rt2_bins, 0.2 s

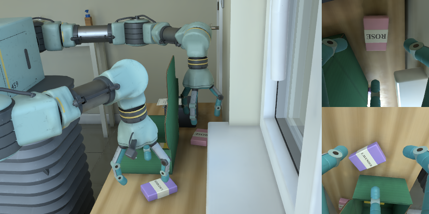R 502 -210 866, 6 9 -99, -90 44 -2, 96, tips 0 -56 147, 49 28 147, -49 28 147. L 620 86 876, 0 -10 -99, 96 29 -3, 98, tips 0 57 146, 49 -28 146, -49 -29 146. Base. Camera 664 -863 1319, -16 90 -40, 99 14 -7

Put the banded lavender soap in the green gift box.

0 133 136 108 126 128 128 99 128 129 128 127 128 128 128 128 128 128 128 128 128 128 128 79 128 128 128 128 128 128 128 128 128 128 128 128
